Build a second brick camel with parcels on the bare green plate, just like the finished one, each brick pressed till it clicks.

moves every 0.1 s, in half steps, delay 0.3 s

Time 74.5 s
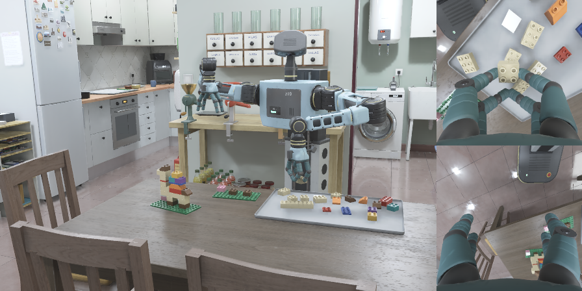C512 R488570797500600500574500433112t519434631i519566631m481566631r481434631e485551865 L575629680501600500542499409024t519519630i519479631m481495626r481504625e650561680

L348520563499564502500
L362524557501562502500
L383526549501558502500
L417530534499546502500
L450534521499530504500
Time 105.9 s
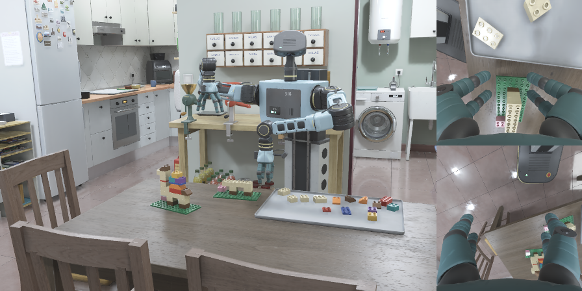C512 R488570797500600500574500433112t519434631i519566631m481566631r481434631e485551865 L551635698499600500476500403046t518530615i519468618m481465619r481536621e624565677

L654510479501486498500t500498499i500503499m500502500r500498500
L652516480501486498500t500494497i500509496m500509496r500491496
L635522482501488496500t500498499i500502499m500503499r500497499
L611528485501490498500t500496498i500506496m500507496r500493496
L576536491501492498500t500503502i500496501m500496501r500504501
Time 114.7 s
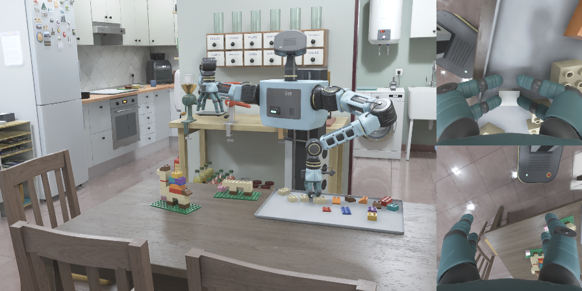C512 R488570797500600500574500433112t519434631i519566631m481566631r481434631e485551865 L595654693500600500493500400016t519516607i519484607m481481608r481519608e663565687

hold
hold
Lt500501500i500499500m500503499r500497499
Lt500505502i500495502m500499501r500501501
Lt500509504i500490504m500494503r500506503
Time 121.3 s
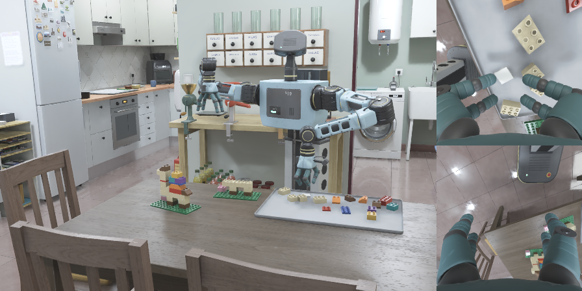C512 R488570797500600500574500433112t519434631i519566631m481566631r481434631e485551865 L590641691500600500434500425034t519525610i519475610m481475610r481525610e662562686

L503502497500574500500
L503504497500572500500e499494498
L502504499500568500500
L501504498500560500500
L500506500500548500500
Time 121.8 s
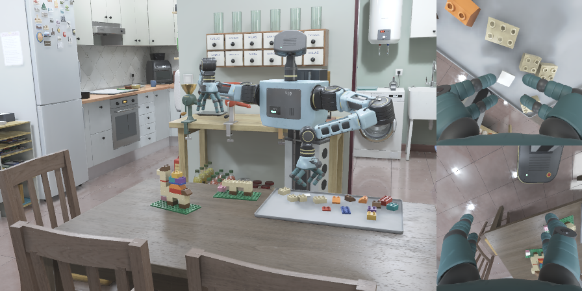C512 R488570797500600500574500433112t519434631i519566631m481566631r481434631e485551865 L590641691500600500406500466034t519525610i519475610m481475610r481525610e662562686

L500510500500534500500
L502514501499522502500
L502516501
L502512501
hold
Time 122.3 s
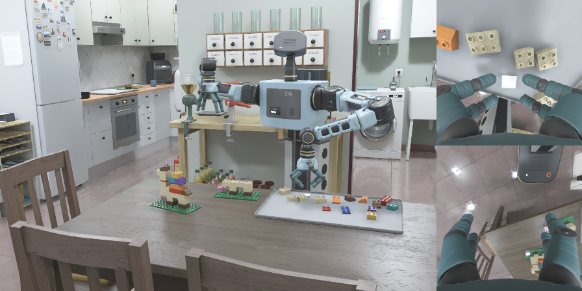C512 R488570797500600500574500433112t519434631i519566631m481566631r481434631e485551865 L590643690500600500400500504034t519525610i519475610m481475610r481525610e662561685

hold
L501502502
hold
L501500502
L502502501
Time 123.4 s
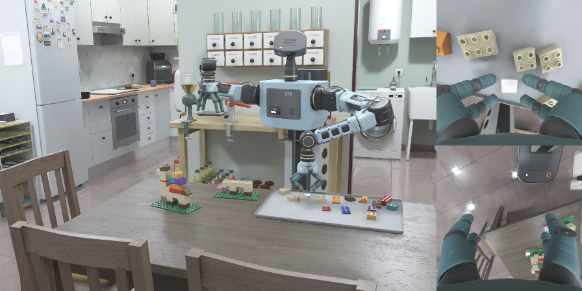C512 R488570797500600500574500433112t519434631i519566631m481566631r481434631e485551865 L590648690500600500400500507034t519525610i519475610m481475610r481525610e660563685

L506530502t500503503
L503502497500500500500t500503503i500500499m500500499
hold
Lt500504504
hold
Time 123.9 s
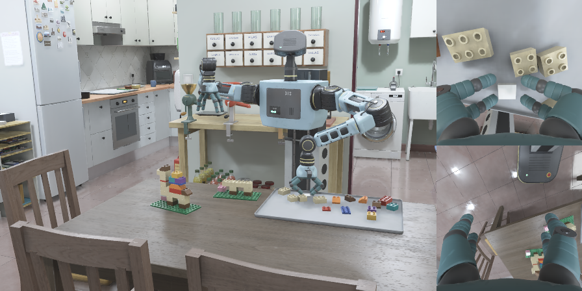C512 R488570798500600500574500433112t519434631i519566631m481566631r481434631e485551865 L589651690498600498400498508032t519523607i519475610m481475610r481525610e659564685

Lt500504504
L500502500
L500500500
L502500501t500504503
L502498501t500505503
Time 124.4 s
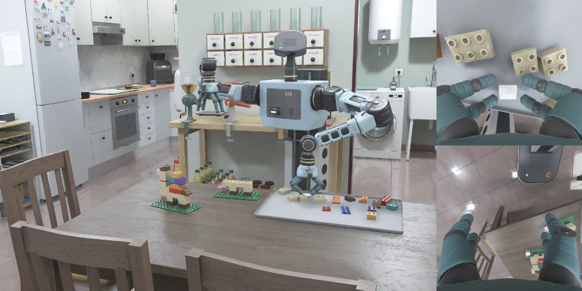C512 R488570797500600500574500433112t519434631i519566631m481566631r481434631e485551864 L589650690497600498400498508033t519524609i519475609m481475609r481525610e660564685

L504498501
L502498501
hold
L502500501t499492499i500505500m500505500r500496499
Lt500491498
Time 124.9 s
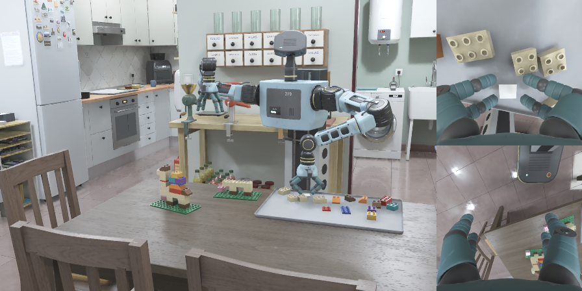C512 R488570797500600500574500433112t519434631i519566631m481566631r481434631e485551864 L589649690498600498400498508035t519527611i519475609m481475609r481525610e660564685

Li500505500m500505500
Lt500498498i500501499m500501499
Lt500496497i500505497m500505497r500494497
Lt500499500i500502500m500502500r500496500
L500494500t500497499i500504498m500504498r500496498
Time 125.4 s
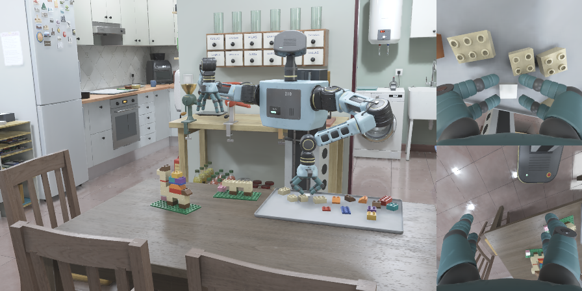C512 R488570797500600500574500433112t519434631i519566631m481566631r481434631e485551865 L589650690498600498400498508023t519519609i519480609m481480609r481522609e660564685

L502484501t500495497i500508496m500508496r500493496
L501476502500504500500t500501501i500500501m500500501r500500501
L501472504500514500500
L502472507502528499500
L502476509502542499500
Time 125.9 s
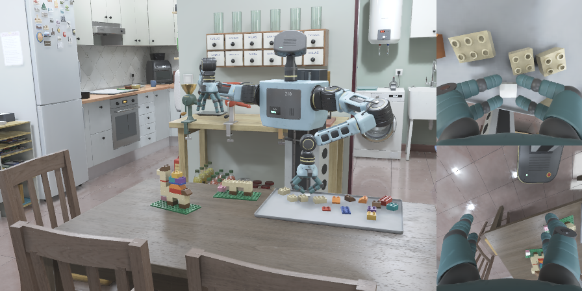C512 R488570797500600500574500433112t519434631i519566631m481566631r481434631e485551865 L589648690498600498400498508012t519514607i519486606m481486606r481515606e661563685

L503478511502552499500
L504482516502558499500
L506486516501560498500
L506490516501562498500
L504494516501558498500
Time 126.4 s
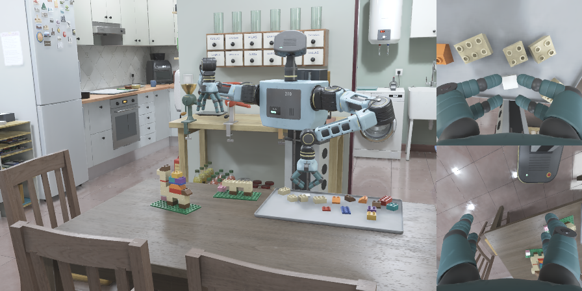C512 R488570797500600500574500433112t519434631i519566631m481566631r481434631e485551865 L589643691499600500404499529019t519518609i519483609m481483609r481517609e662562686

L502498513501550498500
L502504509501538498500
L502512507500526500500
L503516503500516500500
L501516502
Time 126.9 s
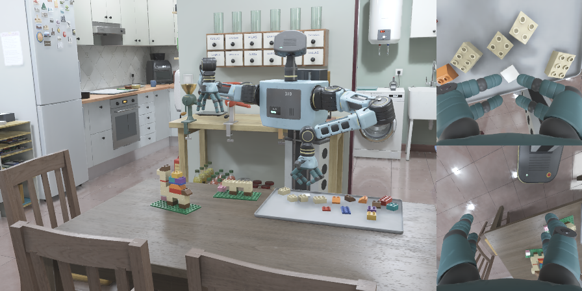C512 R488570797500600500574500433112t519434631i519566631m481566631r481434631e485551865 L590641694500600501428500569019t519518609i519483609m481482609r481518609e662562686

L501512502
hold
L502502501
hold
hold
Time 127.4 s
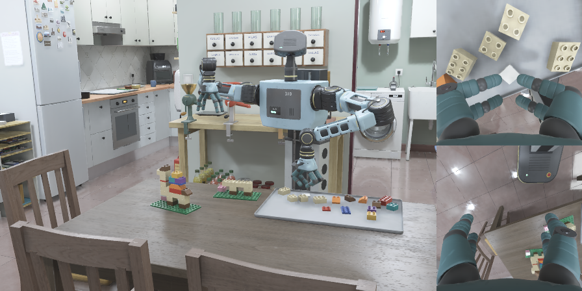C512 R488570797500600500574500433112t519434631i519566631m481566631r481434631e485551865 L590644695501600501435500576019t519518609i519483609m481482609r481518609e661563685

L500514500e489498495
L498530499
L498542499
L500544500
L501538502
L501528502
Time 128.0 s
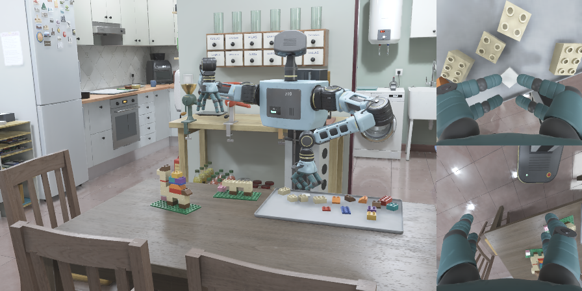C512 R488570797500600500574500433112t519434631i519566631m481566631r481434631e485551865 L590648695501600501435500576019t519518609i519483609m481482609r481518609e659563684

L501520502
hold
L502506501
hold
hold
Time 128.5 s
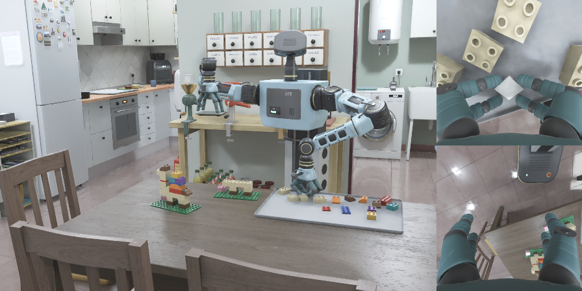C512 R488570797500600500574500433112t519434631i519566631m481566631r481434631e485551865 L590655695500600501435500576019t519517609i519483609m481482609r481518609e657565684

L502502501500498500500t500496500i500505500m500505500r500495500
hold
Lt500495500
L502502501500500500500t500496501i500504501m500505501r500495501
Lt500496501i500504501r500500501
Lt500499499i500504498m500504498r500496498
L502502501m500503497r500497497
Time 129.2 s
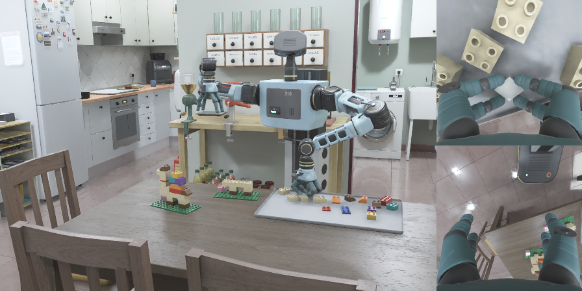C512 R488570797500600500574500433112t519434631i519566631m481566631r481434631e485551865 L590655695500600501434500575011t519513608i519487608m481487609r481513609e657565684

L502496501t500499498
L502488501i500502498m500502498
L498476501500496500500
L489466503500492500500i500503498m500503498r500496498
L468456509500480500500t500497498i500504497m500504497r500495497
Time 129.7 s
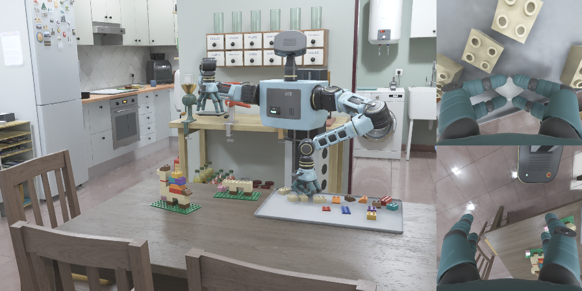C512 R488570797500600500574500433112t519434631i519566631m481566631r481434631e485551865 L590654695500600501434500575007t519512608i519489608m481489608r481512608e658565684

L441448516500468500500
L410444523500454500500i500505496m500505496r500494496
L383440530500446500500t500496498i500506496m500506496
L365442533500444500500t500496497i500506495r500493495e365500468
L358446537500444500500i500507495m500507495
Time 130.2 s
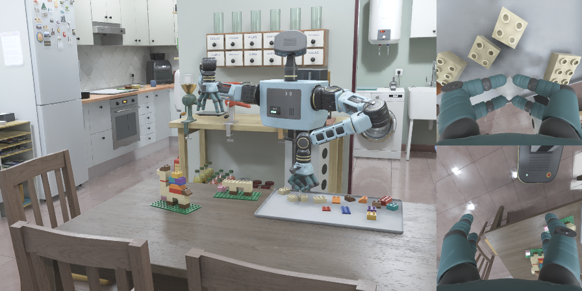C512 R488570797500600500574500433112t519434631i519566631m481566631r481434631e485551865 L583646696500600501425500566007t519512608i519489608m481489608r481512608e651564681

L355452538499444502500
L353458538499444502500t500495496i500508494m500508494r500491494
L353464538499444502500
L351470537499444502500t500494496i500509493m500509493r500490493
L351480539499444502500
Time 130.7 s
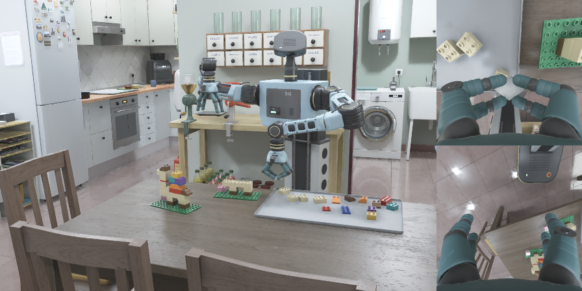C512 R488570797500600500574500433112t519434631i519566631m481566631r481434631e485551865 L554635704501600500405501530007t519512608i519489608m481489608r481512608e621565678

L351490539499442502500t500493495i500510492m500510492r500489492
L353508538499438502500
L358526535499438504500i500511491m500511491r500488491
L386550527497444503500
L420566518497456503500t500492494i500512490m500512490r500487490
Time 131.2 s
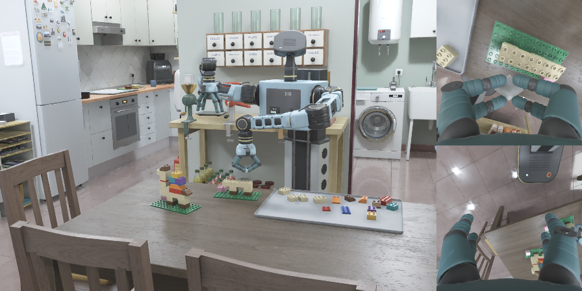C512 R488570797500600500574500433112t519434631i519566631m481566631r481434631e485551865 L521630712502600501401502488007t519512608i519489608m481489608r481512608e590567689

L458568508497472503500
L480560503t500491493i500513488m500513489r500486488
L496544499
L501530496i500514488m500514488r500485488
L502514499
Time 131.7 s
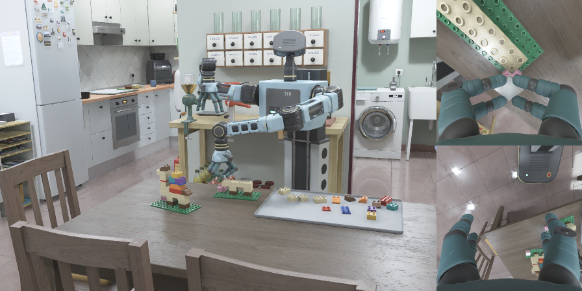C512 R488570797500600500574500433112t519434631i519566631m481566631r481434631e485551864 L501641718502600501410502456007t519512608i519489608m481489608r481512608e575572705

L502506499499500502500t500490492i500515487m500515487r500484486
Li500516486m500516486
hold
Lt500489491i500517485m500517485r500483485
hold
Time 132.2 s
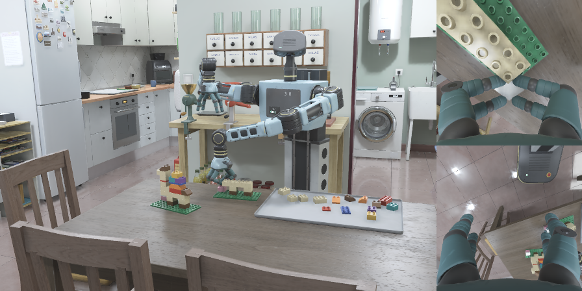C512 R488570797500600500574500433112t519434631i519566631m481566631r481434631e485551865 L501646718501600500411501455007t519512608i519489608m481489608r481511608e575574707

Li500517483m500518484r500482483
hold
L504504499502498501500t500488490i500518483m500518483r500481482
L506508500501496502500
L506508500
L506506500
L504502501500498500500
hold
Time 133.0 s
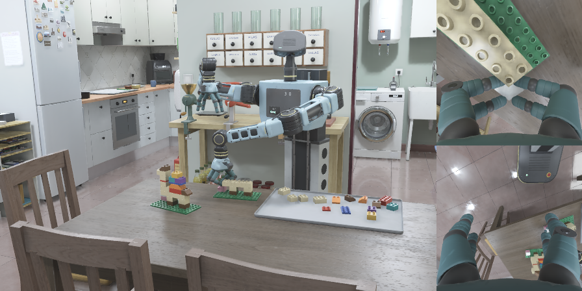C512 R488570797500600500574500433112t519434631i519566631m481566631r481434631e485551865 L501647717500600501411500454007t519512608i519489608m481489608r481511608e575575706

hold
L500498500
L501498496
hold
L505500497
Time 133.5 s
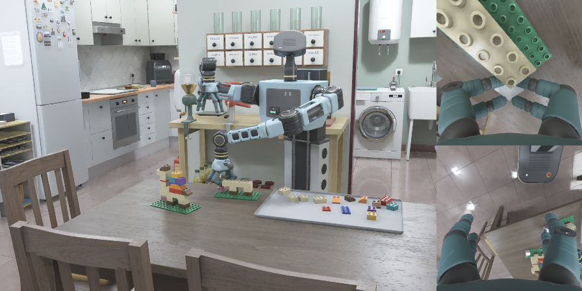C512 R488570797500600500574500433112t519434631i519566631m481566631r481434631e485551865 L501648718500600501412500453007t519512608i519489608m481489608r481511608e575575706

L506500500
L506500502
L503500503
L502504501
L502508501
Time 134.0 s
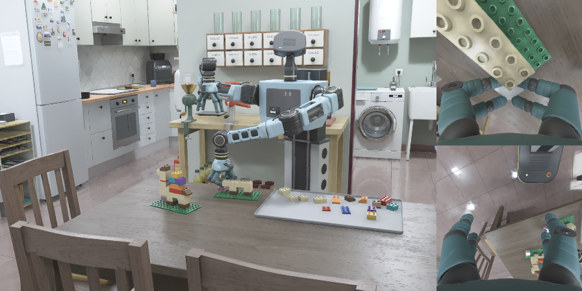C512 R488570797500600500574500433112t519434631i519566631m481566631r481434631e485551865 L501648717499600501412500453007t519512608i519489608m481489608r481511608e576575706

L502512501
L502516501
L502518501
hold
hold
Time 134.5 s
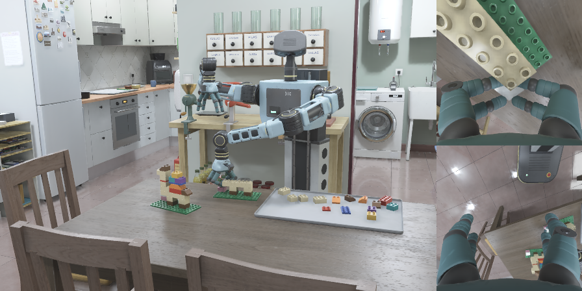C512 R488570798500600500574500433112t519434631i519566631m481566631r481434631e485551865 L501648717499600501412500453007t519512608i519489608m481489608r481511608e575575706

hold
L502512501
L502504501
hold
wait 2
L504494501498502499500
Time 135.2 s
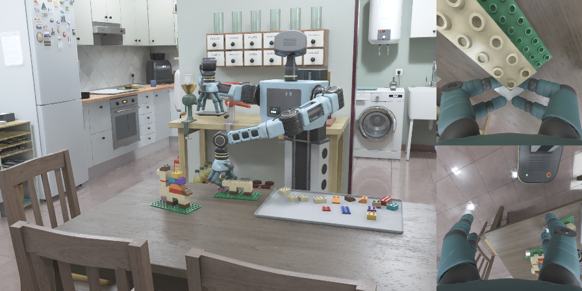C512 R488570797500600500574500433112t519434631i519566631m481566631r481434631e485551864 L501648717499600501412500453007t519512607i519489608m481489608r481511608e575575706

L504484501498504501500
L502480499
hold
L504498499
L504506501
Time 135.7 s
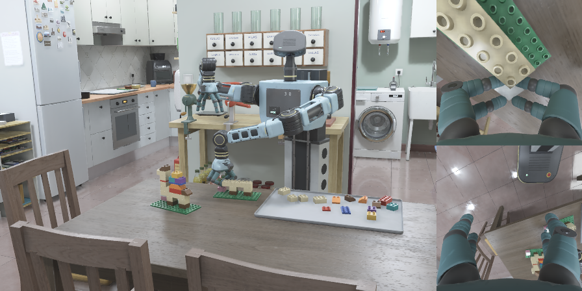C512 R488570797500600500574500433112t519434631i519566631m481566631r481434631e485551865 L501646717499600500411499454007t519512607i519489608m481489608r481511608e576574705

L502510501
hold
hold
L502500499
hold
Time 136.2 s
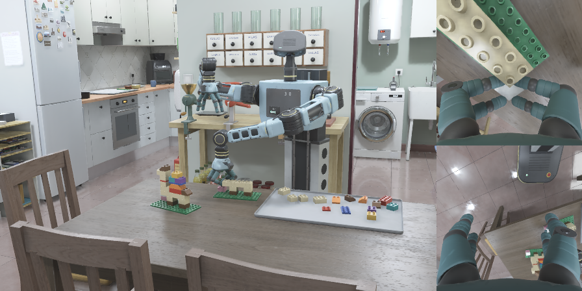C512 R488570797500600500574500433112t519434631i519566631m481566631r481434631e485551865 L501647717499600500411499454007t519512607i519489608m481489608r481511608e576575705

L505500497
L506500502
hold
L503500505
hold
L499500502
L502500499
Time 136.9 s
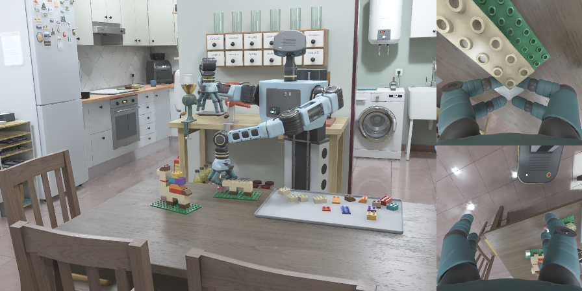C512 R488570797500600500574500433112t519434631i519566631m481566631r481434631e485551865 L501648717499600500411499454007t519512607i519489608m481489608r481511608e576575705

L502504499
L502508499
L502514499
L502518499
L502520499
